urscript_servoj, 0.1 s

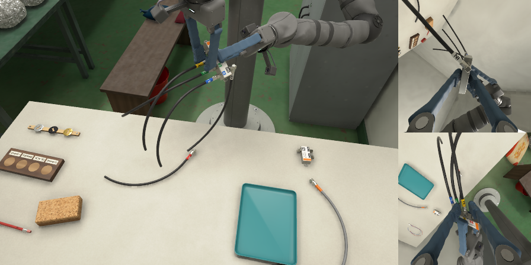R joints 96 6 -70 43 136 -141 -47, 667 -78 316, -4 3 -100, -66 -75 1, 21. L joints 47 30 -60 110 -8 -30 24, 637 -49 303, 75 -65 12, 35 54 77, 16. Camera 1228 13 753, -61 -13 -78, -16 99 -4
servoj([1.6780, 0.1018, -1.2233, 0.7523, 2.3797, -2.4587, -0.8189]) # right
rq_move(212) # right
servoj([0.8191, 0.5163, -1.0482, 1.9203, -0.1457, -0.5209, 0.4236]) # left
rq_move(221) # left

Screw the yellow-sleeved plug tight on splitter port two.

servoj([1.6756, 0.1014, -1.2238, 0.7523, 2.3781, -2.4579, -0.8199]) # right
rq_move(211) # right
servoj([0.7974, 0.5048, -1.0232, 1.9178, -0.1526, -0.5066, 0.4448]) # left
rq_move(255) # left
